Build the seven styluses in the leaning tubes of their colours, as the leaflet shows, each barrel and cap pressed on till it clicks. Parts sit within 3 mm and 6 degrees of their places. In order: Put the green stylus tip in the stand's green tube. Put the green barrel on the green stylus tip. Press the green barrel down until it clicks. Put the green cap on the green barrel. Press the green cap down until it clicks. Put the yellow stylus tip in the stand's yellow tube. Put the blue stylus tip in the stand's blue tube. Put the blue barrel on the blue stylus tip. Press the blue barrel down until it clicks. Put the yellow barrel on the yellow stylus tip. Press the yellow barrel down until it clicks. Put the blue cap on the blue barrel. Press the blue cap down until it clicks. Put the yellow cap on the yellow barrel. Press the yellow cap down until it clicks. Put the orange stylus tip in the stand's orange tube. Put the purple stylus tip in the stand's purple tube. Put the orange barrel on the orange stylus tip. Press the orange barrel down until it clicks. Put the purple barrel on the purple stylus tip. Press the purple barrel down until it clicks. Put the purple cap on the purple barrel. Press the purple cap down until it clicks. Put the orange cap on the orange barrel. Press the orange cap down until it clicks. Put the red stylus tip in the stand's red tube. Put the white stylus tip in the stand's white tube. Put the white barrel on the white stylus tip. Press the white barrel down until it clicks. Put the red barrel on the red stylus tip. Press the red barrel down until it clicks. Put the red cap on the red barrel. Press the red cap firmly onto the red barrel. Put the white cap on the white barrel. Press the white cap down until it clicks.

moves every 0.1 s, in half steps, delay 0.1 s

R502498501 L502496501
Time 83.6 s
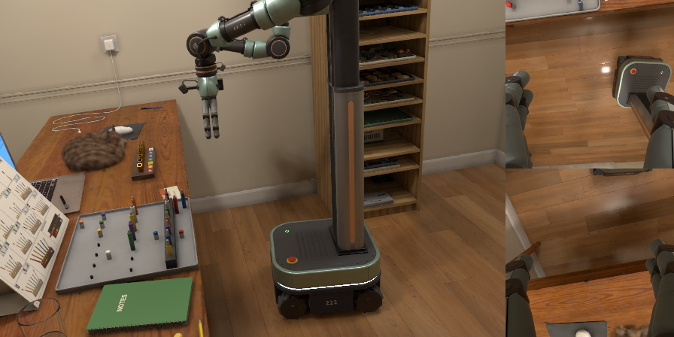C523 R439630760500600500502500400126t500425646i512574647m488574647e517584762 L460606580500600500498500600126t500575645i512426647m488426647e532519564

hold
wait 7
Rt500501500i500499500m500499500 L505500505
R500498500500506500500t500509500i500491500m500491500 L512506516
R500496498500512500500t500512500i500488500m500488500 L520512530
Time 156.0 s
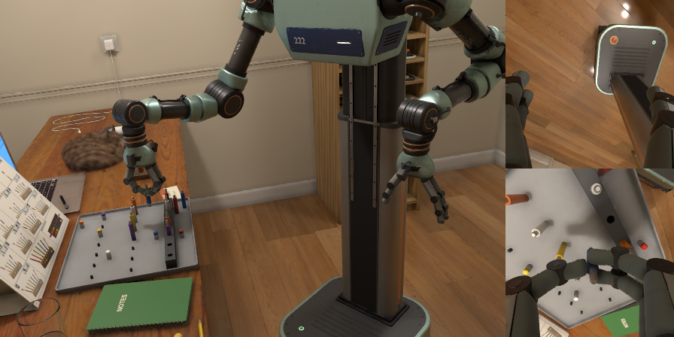C523 R410641547502600493594495467000t500490629i512506630m488507630e467593602 L583646508500600500428500570126t500575645i512426647m488426647e646570553

R467526586495500497500
R476518563
R485512543
R494506520
hold
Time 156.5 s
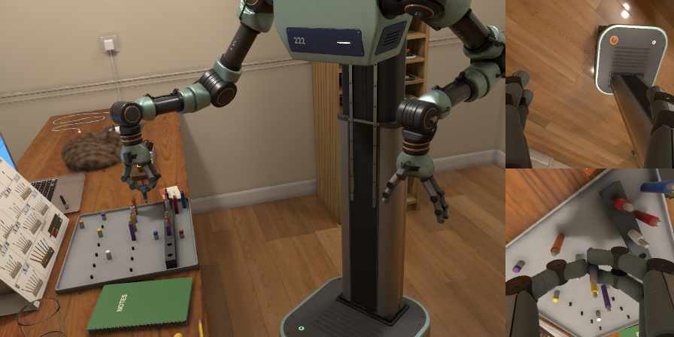C523 R403647564504599491594493467000t500490629i512506630m488507630e462588620 L583646508500600500428500570126t500575645i512426647m488426647e646570553

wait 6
R502498500
hold
R502498500
hold
B498498500
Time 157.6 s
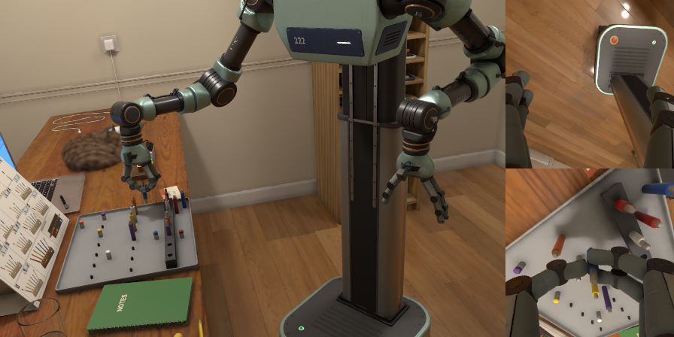C523 R403647564504599491594493467000t500490629i512506630m488507630e462588621 L583646508500600500428500570126t500575645i512426647m488426647e646570553

B492491500
B484482500
B475473500
B467464500
B462458500
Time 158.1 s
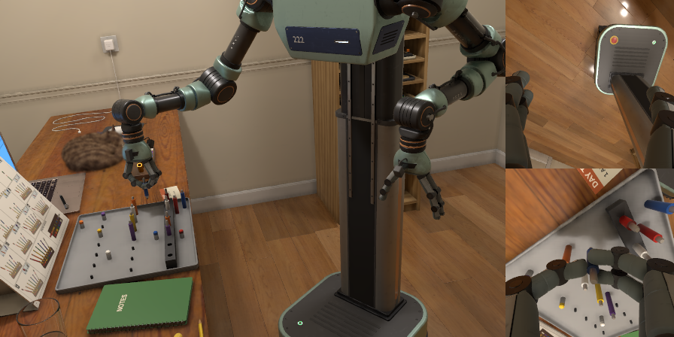C523 R403647572504600491594494467000t500490629i512506630m488507630e462588630 L583646516500600501428499570126t500575645i512426647m488426647e646570562

B460455499
B458454499
B458454500
B459455500
B463459500
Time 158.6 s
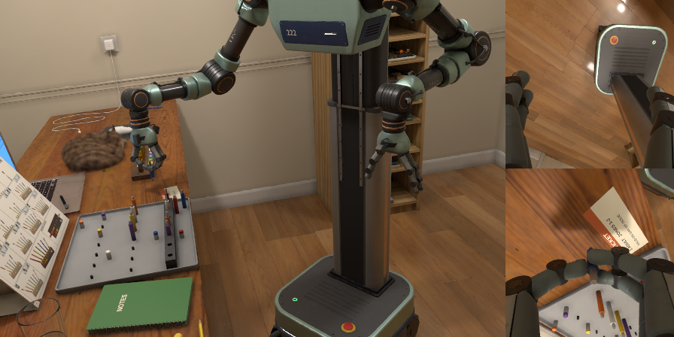C523 R401647606504599491594493467000t500490629i512506630m488507630e460588662 L580646549500600500428500570126t500575645i512426647m488426647e644570594

B470467500
B475473500
B484482500
B493492500
hold
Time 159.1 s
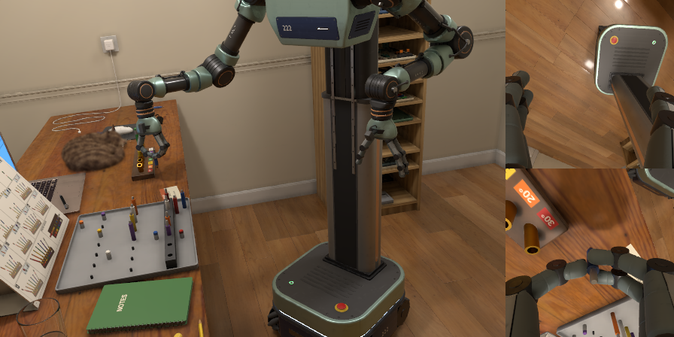C523 R400647630504599490594493467000t500490629i512506630m488507630e458588685 L579646573500600500428500570126t500575645i512426647m488426647e643570617

hold
hold
hold
hold
hold
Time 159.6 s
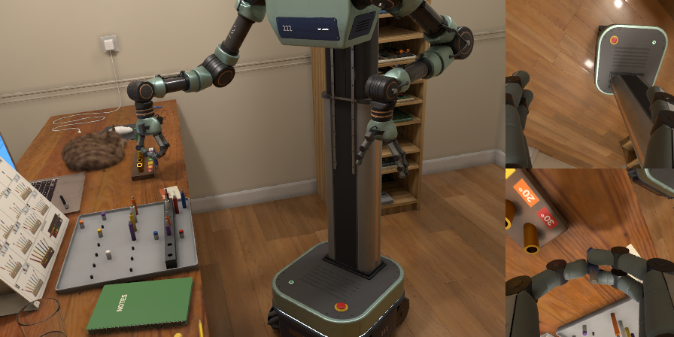C523 R400647629504600491594493467000t500490629i512506630m488507630e458588685 L579646572500600500428500570126t500575645i512426647m488426647e642570617

hold
hold
R496488511
R490476527
R482460545500500498500
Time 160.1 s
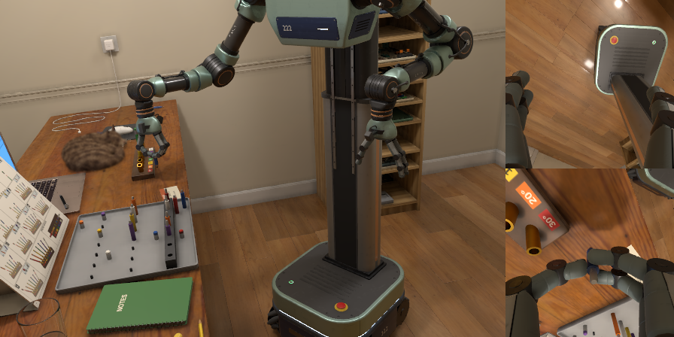C523 R399646630504599491594493467000t500490629i512506630m488507630e458588687 L579646572500600500428500570126t500575645i512426647m488426647e642570618

R475444559497500497500
R464434566497500497500
R457432564497500497500
R449434561497500497500
R442438561497500497500
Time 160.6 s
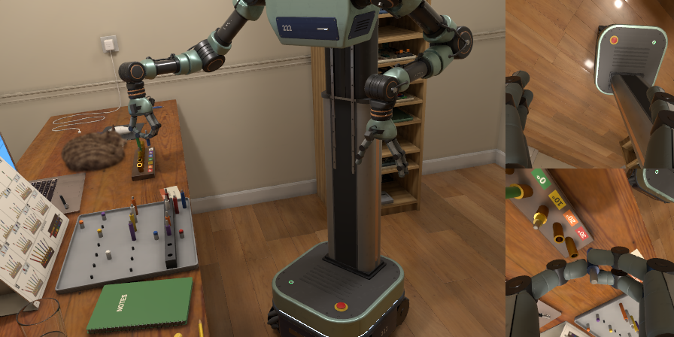C523 R391632645506599489594491467000t500490629i512506630m488507630e449575701 L579646573500600500428500570126t500575645i512426647m488426647e642570617

R436446560495500497500
R434456561
R436476567496500499500
R446500568
R469530569496500501500
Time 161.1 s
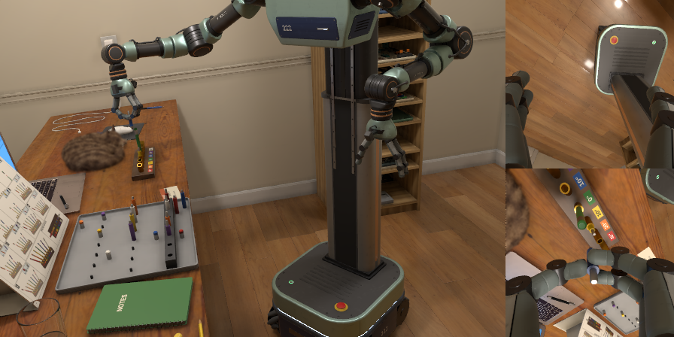C523 R374620662509599485594487468000t500490629i512506630m488507630e440562705 L579646573500600500428500570126t500575645i512426647m488426647e642570617

R496552569
R517566562496500501500
R528566549
R526556531499500502500
R517536512499500502500
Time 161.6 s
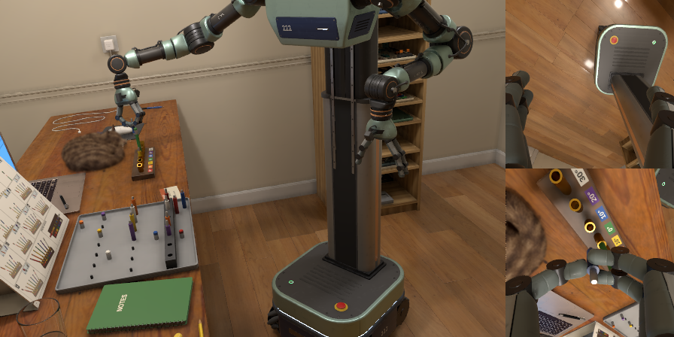C523 R372634679509598482594485468000t500490629i512506630m488507630e442561709 L579646573500600500428500570126t500575645i512426647m488426647e642570617

R511520504
hold
hold
hold
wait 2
R501496498
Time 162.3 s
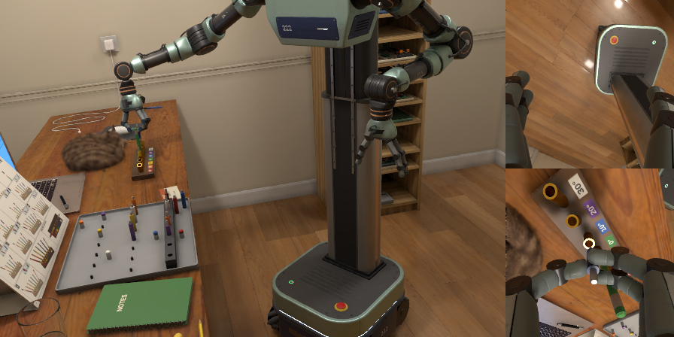C523 R374639681508598481594486468000t500490629i512506630m488507630e444563710 L579646573500600500428500570126t500575645i512426647m488426647e642570618

hold
hold
R502496500
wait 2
R501504498
R501512498500502502500
R503520495499502504500
R503524495
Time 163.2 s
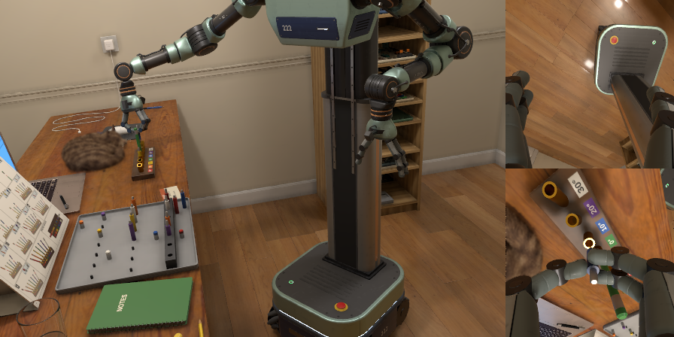C523 R374641680508598481594486468000t500490629i512506630m488507630e444563710 L579646573500600500428500570126t500575645i512426647m488426647e642570618

R503526493
R503528493500500502500
R503530493
R503530493
R503528493
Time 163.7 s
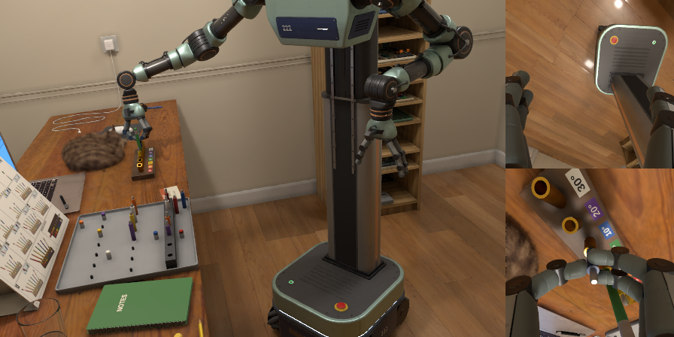C523 R375649679506598481594488468000t500490629i512506630m488507630e445568706 L579646573500600500428500570126t500575645i512426647m488426647e642570618

R503522495
R501512498t500501499i500500499m500500499
R502502500t500496500i500506500m500505500
Rt500493502i500509501m500508501
Rt500493502i500509501m500508501
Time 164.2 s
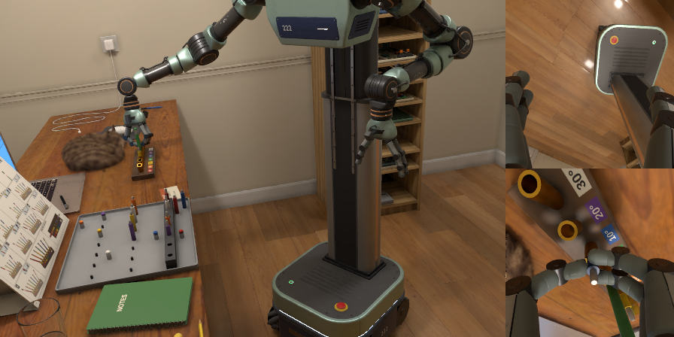C523 R375654678506598481594488468001t500490628i512507629m488508630e445570702 L579646573500600500428500570126t500575645i512426647m488426647e642570618

Rt500495501i500507501m500507501
Rt500498500i500503500m500503500
Ri500501500
hold
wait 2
R501480504
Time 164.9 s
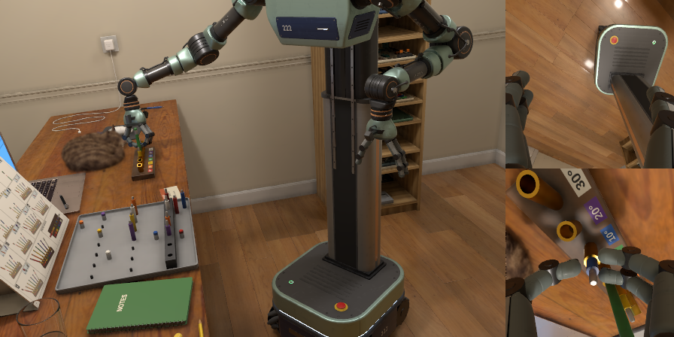C523 R375654678506598481594488468016t500483630i512516630m488516631e445570702 L579646573500600500428500570126t500575645i512426647m488426647e642570618

R499458506
R496428509
R493408506502502500500
R492402485
R494410458502502500500
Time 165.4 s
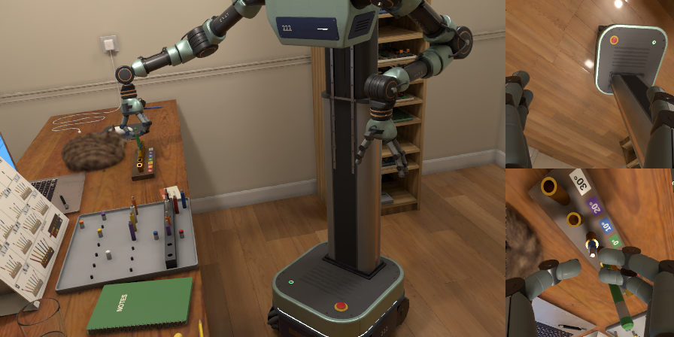C523 R373640680505598482594489467016t500483630i512516630m488516631e445563710 L579646573500600500428500570126t500575645i512426647m488426647e642570618

R501428428504504501500
R510450405504504501500
R520470394504504499500
R527484395504504499500
R534496393504504501500
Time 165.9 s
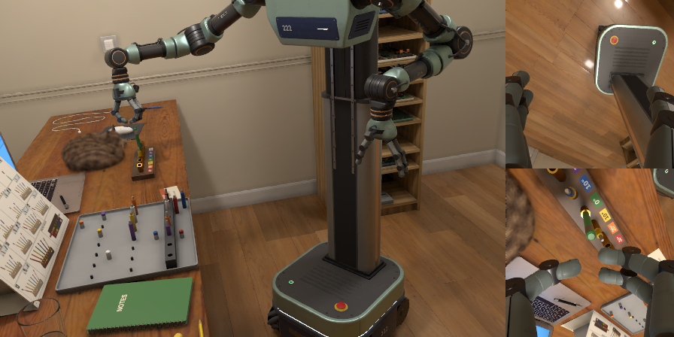C523 R375624660505599485593490464016t500483630i512516630m488516631e442564706 L579646573500600500428500570126t500575645i512426647m488426647e642570618

R539502396504504501500
R542508398504504501500
R545512397504504501500
R548516398504504501500
R551516402504504501500
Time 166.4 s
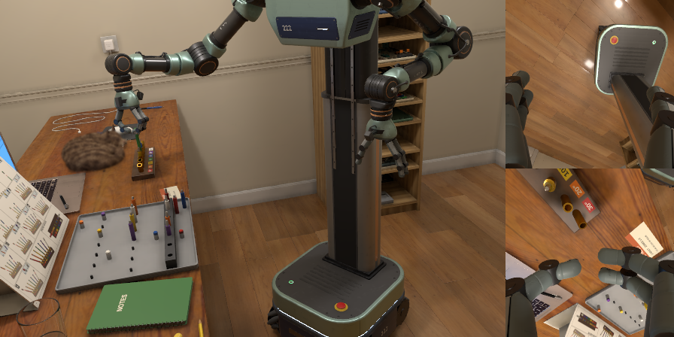C523 R385625632504599489591492459016t500483630i512516630m488516631e446578685 L579646573500600500428500570126t500575645i512426647m488426647e642570618

R554518405506504501500
R556520407507504503500
R559524410
R561526410504504501500
R562526413504504501500
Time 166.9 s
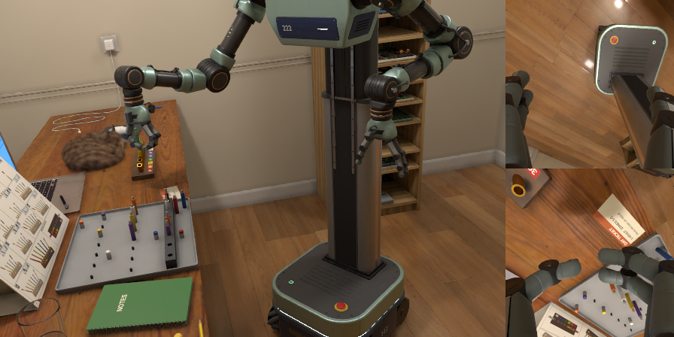C523 R399631606502600494590495456016t500483630i512516630m488516631e456588661 L579646572500600500428500570126t500575645i512426647m488426647e642570618

R566524413505504503500
R569526418505504503500
R572528421504504501500
R575530427
R569526436502502501500
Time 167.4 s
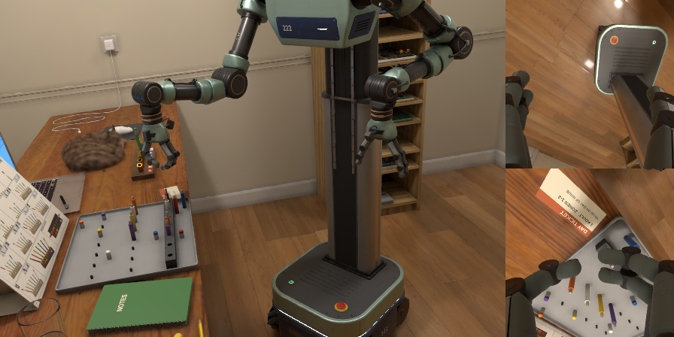C523 R417639583501600498588498452016t500483630i512516630m488516631e471590640 L579646572500600500428500570126t500575645i512426647m488426647e642570618

R555524456502502501500
R535518475
R519510491
hold
hold
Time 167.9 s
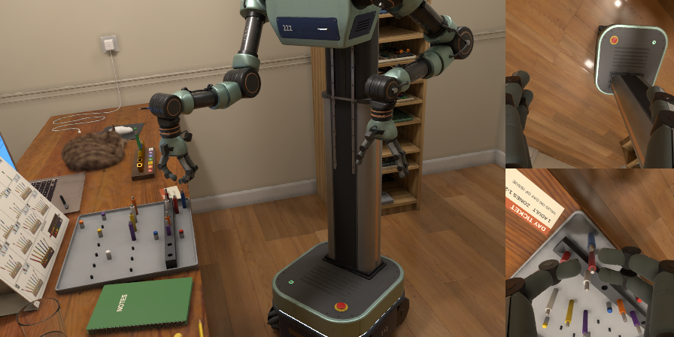C523 R429645572500600500587500451016t500483630i512516630m488516631e481590632 L579646572500600500428500570126t500575645i512426647m488426647e642570618

hold
hold
R501500504
R499500504
hold
hold
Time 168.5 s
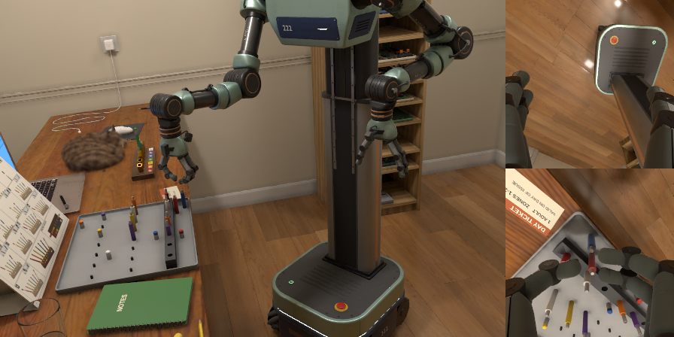C523 R429645572500600500587500451016t500483630i512516630m488516631e481590632 L579646572500600500428500570126t500575645i512426647m488426647e642570618

hold
R502510501
R502522501500502500500
R503534503
R500540502
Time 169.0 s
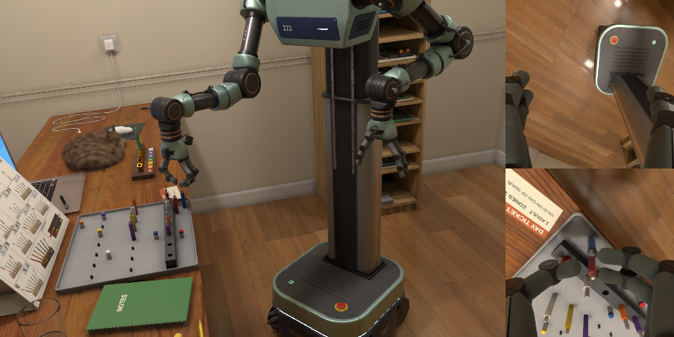C523 R429648572500600500587500451016t500483630i512516630m488516631e481590633 L579646572500600500428500570126t500575645i512426647m488426647e642570618

R500544502
R500542502
R500536502
R500526502
R500512502
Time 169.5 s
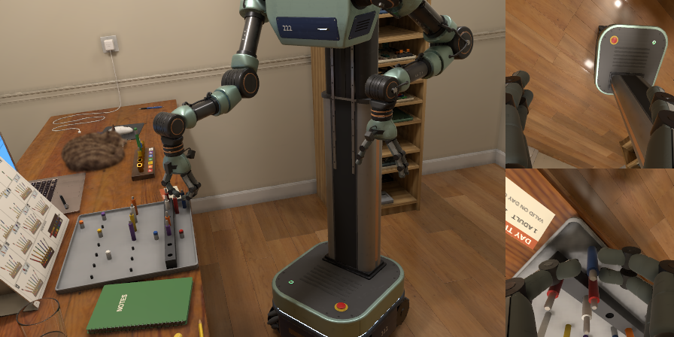C523 R429660572500600500587500451016t500483630i512516630m488516631e480590633 L579646572500600500428500570126t500575645i512426647m488426647e642570618

hold
hold
Rt500506500i500495500m500495500
hold
Ri500495500m500495500
Rt500504500i500495500m500495500
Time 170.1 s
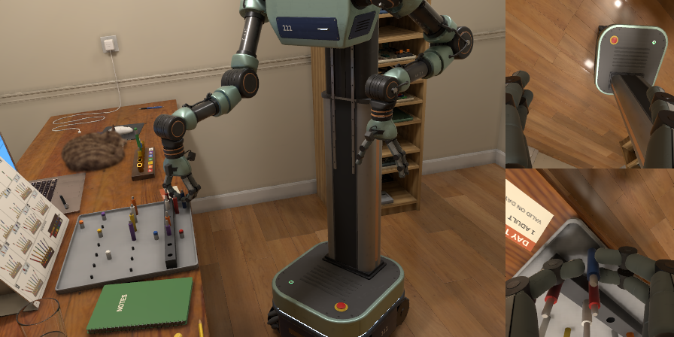C523 R429661572500600500587500451008t500487630i512512631m488513631e479590633 L579646572500600500428500570126t500575645i512426647m488426647e642570618

Rt500503500i500495500m500495500
Rt500503500i500495500m500495500
Rt500498500i500495500m500500499
Rt500501498i500499499m500499499
Rt500503497i500499498m500498498
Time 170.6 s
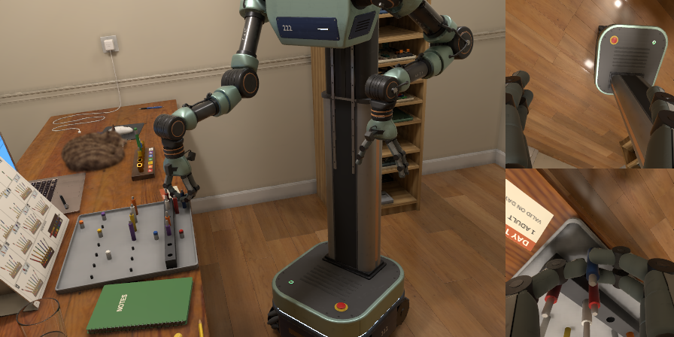C523 R430660572500600500587500451002t500489630i512507631m488509631e479590633 L579646572500600500428500570126t500575645i512426647m488426647e642570618

Rt500505497m500497498
Rt500503498m500497499
Rt500502499
Rt500502499i500498499
hold
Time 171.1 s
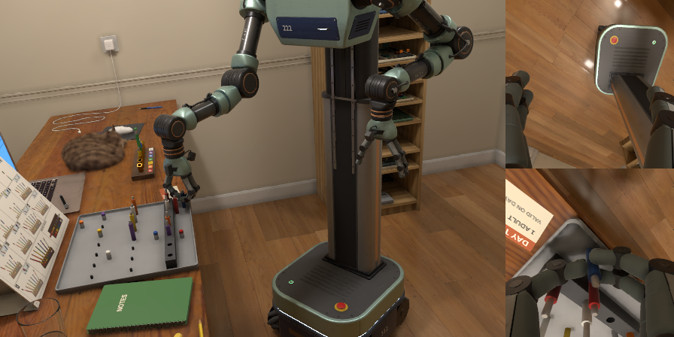C523 R430661572500600500587500451001t500490629i512508630m488509630e479590633 L579646572500600500428500570126t500575645i512426647m488426647e642570618

hold
R500482502t500503499
R497462503
R479448517498498500500m500497498
R459442534i500497499
